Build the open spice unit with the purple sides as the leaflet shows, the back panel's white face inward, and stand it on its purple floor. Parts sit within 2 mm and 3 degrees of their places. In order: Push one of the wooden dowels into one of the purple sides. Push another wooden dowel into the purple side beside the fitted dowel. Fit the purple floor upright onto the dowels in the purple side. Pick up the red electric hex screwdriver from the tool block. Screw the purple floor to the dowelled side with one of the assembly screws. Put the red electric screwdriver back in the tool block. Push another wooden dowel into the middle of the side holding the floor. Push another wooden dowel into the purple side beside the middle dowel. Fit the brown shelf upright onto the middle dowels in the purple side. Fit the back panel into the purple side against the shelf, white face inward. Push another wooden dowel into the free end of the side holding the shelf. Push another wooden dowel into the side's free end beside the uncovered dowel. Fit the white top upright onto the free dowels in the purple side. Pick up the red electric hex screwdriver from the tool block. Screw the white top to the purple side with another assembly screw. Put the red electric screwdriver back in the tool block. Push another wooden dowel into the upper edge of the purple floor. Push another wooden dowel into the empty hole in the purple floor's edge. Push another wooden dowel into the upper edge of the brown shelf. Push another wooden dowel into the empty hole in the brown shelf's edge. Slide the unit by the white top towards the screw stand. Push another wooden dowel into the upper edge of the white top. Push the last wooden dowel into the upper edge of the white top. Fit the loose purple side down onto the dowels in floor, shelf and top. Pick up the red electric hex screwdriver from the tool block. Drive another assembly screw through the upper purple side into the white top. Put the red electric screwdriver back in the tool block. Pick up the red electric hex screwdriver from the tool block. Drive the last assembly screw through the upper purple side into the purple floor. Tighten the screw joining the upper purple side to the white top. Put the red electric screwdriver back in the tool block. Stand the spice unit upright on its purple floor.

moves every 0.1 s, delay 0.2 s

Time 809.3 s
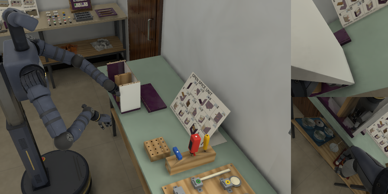C539 R434820561502600499579499561008t515531624i515563625m506544574r490541566l478539560e399753469 L470804593509598483412500452026t517481606i516424608m506456574r490459566l479461560e383741642

L499503500
hold
hold
L500500500
hold
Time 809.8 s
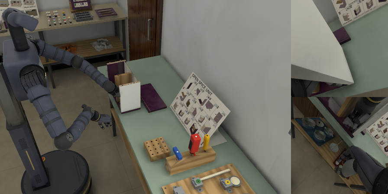C539 R434820561502600499579499561008t515531624i515563625m506544574r490541566l478539560e399753469 L470806594509598483412500452026t517482606i516424608m506456574r490459566l479461560e383742641

hold
L500500499
hold
L500502499
L500503500
hold
Lt500497500i500504500
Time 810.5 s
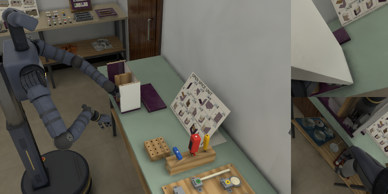C539 R434820561502600499579499561008t515531624i515563625m506544574r490541566l478539560e399753469 L470806593509598483412500452026t517481606i516424607m506456574r490459566l479461560e383742641

Lt500496500i500505500
hold
Li501505500
Lt501498500i501505500
hold
